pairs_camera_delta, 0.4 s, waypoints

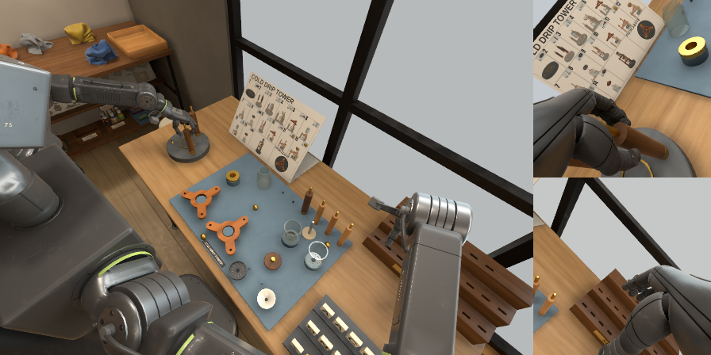R 291 108 545, -3 62 78, 65 -58 49, 81, tips 13 -10 103, 18 89 104, 3 90 105, -11 90 102, -24 88 86. L -324 -178 988, -7 62 78, -94 23 -26, 27, tips 13 -20 104, 20 -60 105, 5 -60 105, -9 -36 47, -18 -35 43. Base. Camera 820, 3 -62 -78

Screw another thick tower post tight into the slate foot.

R: position x=+0 y=+0 z=+0 rotation rx=+0.0 ry=+0.1 rz=-0.1 | L: position x=+3 y=-1 z=-1 rotation rx=+3.0 ry=-30.7 rz=-40.6 grip=-1 thumb thumb_x=+0 thumb_y=-1 thumb_z=+0 index index_x=-1 index_y=+1 index_z=+0 middle middle_x=+0 middle_y=+1 middle_z=+0 ring ring_x=+0 ring_y=+1 ring_z=+0 little little_x=+1 little_y=+1 little_z=+1 | base forward=+1 left=+1 turn_left=+0.0
